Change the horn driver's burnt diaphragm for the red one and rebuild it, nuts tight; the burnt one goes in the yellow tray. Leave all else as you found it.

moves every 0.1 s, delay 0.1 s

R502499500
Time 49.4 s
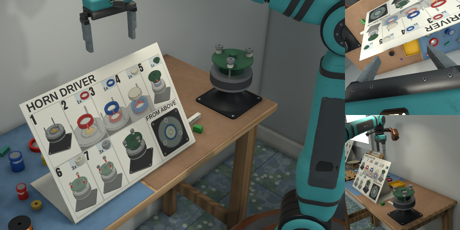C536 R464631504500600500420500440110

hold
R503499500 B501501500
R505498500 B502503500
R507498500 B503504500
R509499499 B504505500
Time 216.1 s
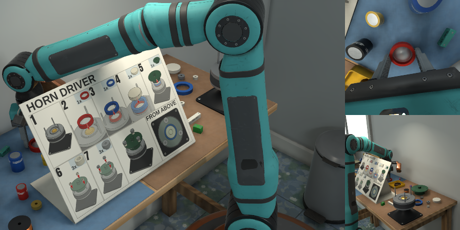C536 R408707499500600500401500487057

R511454504500499500500
R523435509500497500500
R542420517500495500500
R560413524500492500500
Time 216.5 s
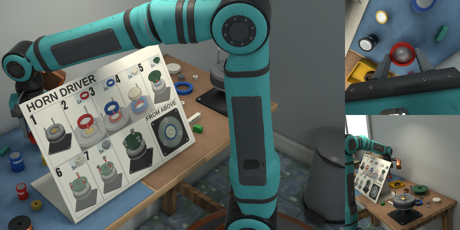C536 R410696500500600500401500486057

R573410530500490500500
R581409533500489499500
R584409534500489499500
R585410534501489499500
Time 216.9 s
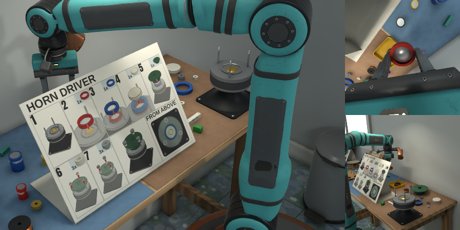C536 R429670508499600499403499477057

R586416534501488499500
R586424535501488499500
R586443535500488499500
R585463534500489499500
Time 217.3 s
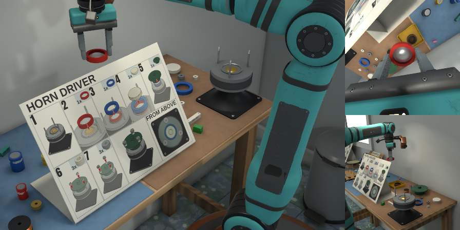C536 R458641520499600499407499464057

R585480534501489499500
R585491534501489499500
R584496534501488499500
R583499533501488499500
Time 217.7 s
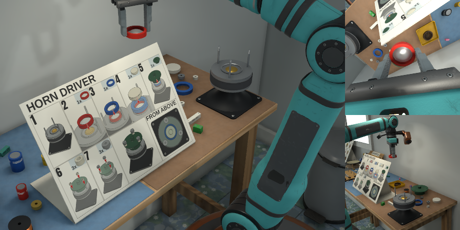C536 R481634529499600499411498454057

R581500533501489499500
R579500532501489499500
R578500532501490498500
R578500532501489498500
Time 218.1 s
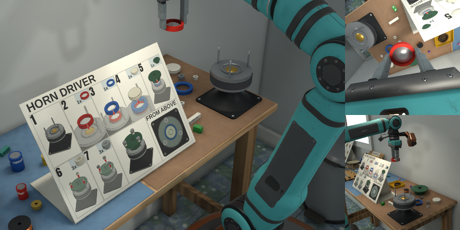C536 R509634541498600499418498443056

R578501532501490498500
R577503531501489499500
R574511530500490499500
R566526526500491499500
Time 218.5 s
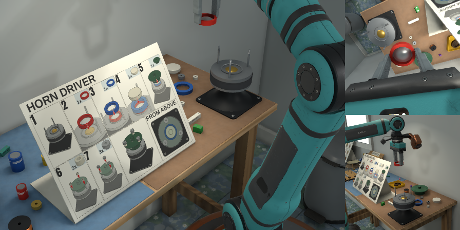C536 R532635550499600500425499434056

R553545521500493498500
R535565514
R520577508501497499500
R509583503
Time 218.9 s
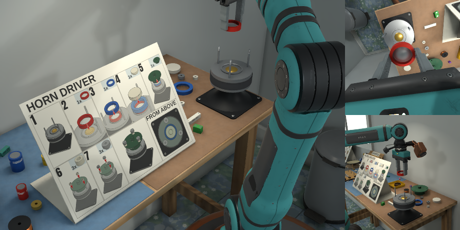C536 R546645556499600499430499429056

R504578501
R502563499
R501544499
R501524499
